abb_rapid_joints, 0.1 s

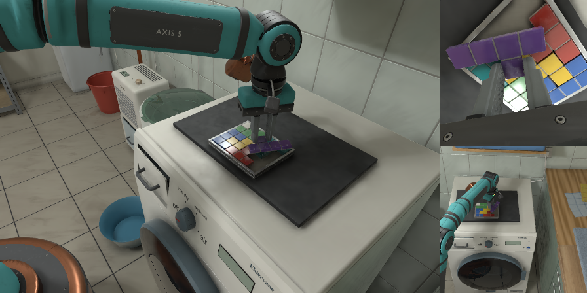R joints 29 15 85 0 79 -87, 717 -370 70, 0 0 -100, -84 54 -1, 23. Camera 259 -697 483, 55 55 -63, 72 -70 1
MoveAbsJ [29.4,15.3,85.0,0.0,79.1,-86.8], vmax, fine, tool0;
g_MoveTo 22.6;

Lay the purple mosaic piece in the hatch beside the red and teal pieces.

MoveAbsJ [30.7,13.9,87.3,0.0,78.5,-108.7], vmax, fine, tool0;
g_MoveTo 12.9;
